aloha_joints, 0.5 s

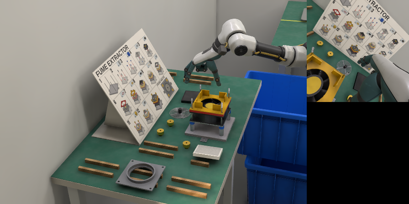R joints 9 21 104 3 -80 31, 477 -380 141, 1 0 -100, 89 -46 0, 96, tips 15 -12 123, 24 106 124, 6 107 125, -10 40 66, -22 39 60. Torso joints 438. Base. Camera 815 1012 893, -9 -86 -50, -99 14 -6
[0.154, 0.364, 1.821, 0.048, -1.395, 0.538, 1.00, 0.015, -0.012, 0.123, 0.024, 0.106, 0.124, 0.006, 0.107, 0.125, -0.010, 0.040, 0.066, -0.022, 0.039, 0.060, 0.438, 0.000, 0.000, 0.000]

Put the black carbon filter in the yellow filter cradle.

[0.153, 0.533, 1.479, 0.260, -1.047, 0.451, 1.00, 0.015, -0.012, 0.123, 0.024, 0.107, 0.124, 0.006, 0.107, 0.125, -0.010, 0.040, 0.066, -0.021, 0.039, 0.060, 0.438, 0.000, 0.000, 0.000]
